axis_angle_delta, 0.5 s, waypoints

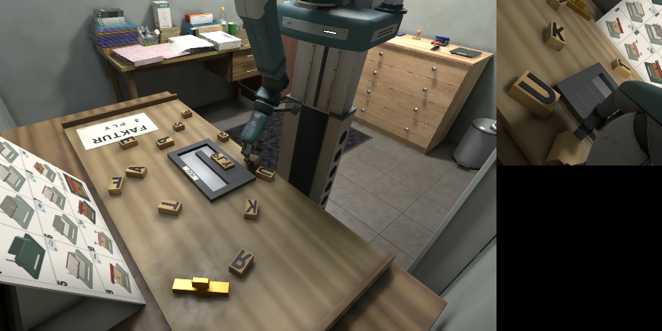R 369 41 33, 0 0 -100, 100 8 0, 18, tips 15 23 124, 15 68 126, 7 45 65. Camera 894 470 534, -60 -51 -62, -67 74 4

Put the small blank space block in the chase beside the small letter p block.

position: 2.6 -4.3 4.0; rotation: 0.21 -0.66 -0.72 16.4; gripper: 0.3; thumb: 0.0 0.7 -0.1; index: 0.1 -0.7 -0.1; middle: 0.0 0.0 0.0
